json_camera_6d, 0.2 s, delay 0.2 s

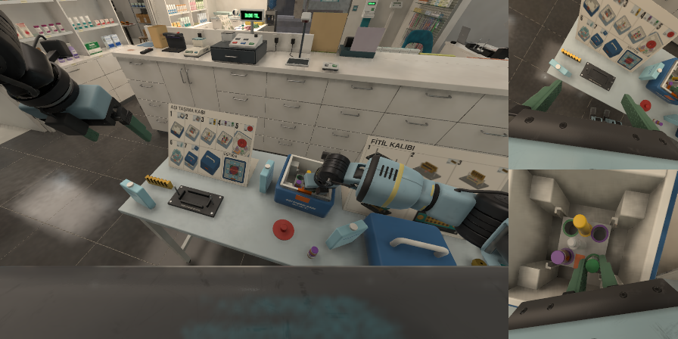R 233 77 686, 0 37 93, 100 -3 1, 23. L -299 -76 374, 0 31 95, 100 1 -1, 110. Base. Head 0 47. Camera 620, 0 -68 -73
{"right": {"position": [0.233, 0.077, 0.686], "rotation": [-0.033, -0.928, 0.371, 0.999, -0.032, 0.010], "gripper": 0.023}, "left": {"position": [-0.299, -0.076, 0.374], "rotation": [0.010, -0.952, 0.307, 1.000, 0.009, -0.006], "gripper": 0.110}, "base": [0.000, 0.000, 0.000], "head": [0.000, 0.821]}

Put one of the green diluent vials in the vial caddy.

{"right": {"position": [0.233, 0.079, 0.688], "rotation": [-0.033, -0.928, 0.370, 0.999, -0.031, 0.010], "gripper": 0.017}, "left": {"position": [-0.299, -0.076, 0.374], "rotation": [0.010, -0.951, 0.308, 1.000, 0.009, -0.006], "gripper": 0.110}, "base": [0.000, 0.000, 0.000], "head": [0.000, 0.820]}
